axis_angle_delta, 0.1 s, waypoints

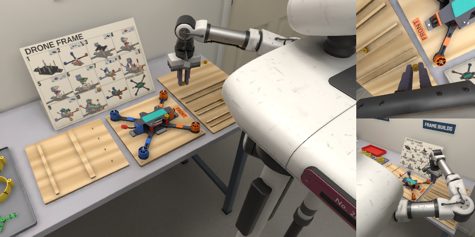R 692 -55 98, 1 -1 -100, 28 96 -1, 15. Base. Camera -48 486 800, 58 -41 -70, -56 -83 2

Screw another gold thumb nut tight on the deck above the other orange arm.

position: -2.7 10.6 -0.1; rotation: 0.01 0.00 1.00 36.6; gripper: 0.9
base: 0.0 0.0 0.0
